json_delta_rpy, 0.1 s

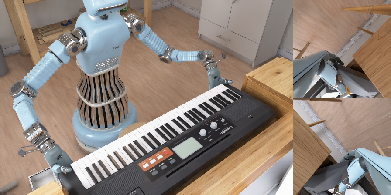R 693 -467 681, 93 25 29, 28 8 -96, 108, tips 16 26 127, 25 156 127, 7 153 127, -12 156 122, -28 155 103. L 694 409 681, 94 -19 28, -28 5 96, 108, tips 16 -29 128, 25 -154 128, 7 -153 127, -12 -151 122, -28 -155 103. Camera 1298 -572 1559, -61 45 -65, 59 80 -1

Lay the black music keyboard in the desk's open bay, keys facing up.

{"right": {"position": {"x": -1.4, "y": -0.3, "z": -0.3}, "rotation": {"roll": 0.1, "pitch": -0.5, "yaw": -0.3}, "thumb": {"thumb_x": 0.0, "thumb_y": 4.1, "thumb_z": 1.3}, "ring": {"ring_x": 1.0, "ring_y": -0.9, "ring_z": 0.4}}, "left": {"position": {"x": -0.7, "y": -1.1, "z": -0.4}, "rotation": {"roll": 0.0, "pitch": -0.2, "yaw": 0.2}, "thumb": {"thumb_x": 0.0, "thumb_y": 3.9, "thumb_z": -2.3}, "ring": {"ring_x": 0.0, "ring_y": -2.7, "ring_z": 0.3}, "little": {"little_x": 1.5, "little_y": 2.5, "little_z": 2.4}}}
